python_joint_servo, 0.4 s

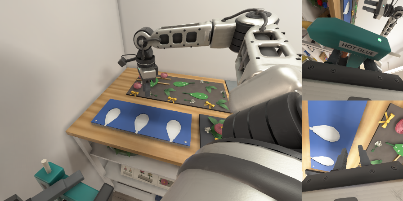R joints 120 68 -123 103 -80 83 -29, 421 -360 965, 0 0 -100, 87 -50 0, 30. L joints -3 21 -19 136 84 -69 -138, 265 -16 979, 0 -98 -17, 0 -17 98, 53. Torso joints 399. Base. Head -46 40. Camera 100 -61 1282, 54 -55 -64, -71 -70 0
right.servo_j([2.098, 1.182, -2.154, 1.796, -1.402, 1.442, -0.501])
right.gripper.move(0.030)
left.servo_j([-0.056, 0.363, -0.327, 2.372, 1.462, -1.202, -2.403])
left.gripper.move(0.053)
torso.move(0.399)
base.move(0.000, 0.000, 0.000)
head.move(-0.796, 0.699)

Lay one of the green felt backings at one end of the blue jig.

right.servo_j([2.095, 1.209, -2.164, 1.737, -1.441, 1.492, -0.563])
left.servo_j([-0.055, 0.363, -0.327, 2.372, 1.463, -1.202, -2.401])
left.gripper.move(0.051)
